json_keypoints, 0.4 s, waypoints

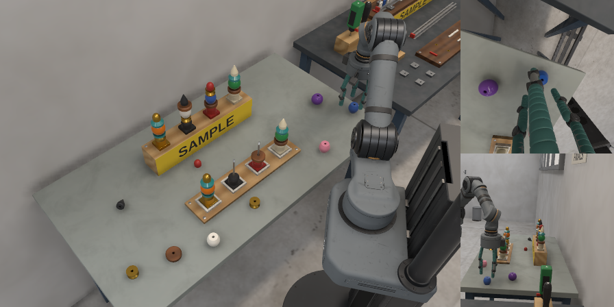R 97 -578 909, 0 0 -100, -90 -44 0, 68. Base. Camera 276 707 2027, 14 -63 -76, -98 -22 0
{"arm": {"points": [97.1, -577.9, 1029.0, 136.4, -558.5, 909.1, 57.9, -597.1, 909.0]}, "base": [0.0, 0.0, 0.000]}

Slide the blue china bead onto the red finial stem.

{"arm": {"points": [97.5, -578.6, 994.2, 134.4, -560.3, 874.3, 60.7, -596.5, 874.2]}}
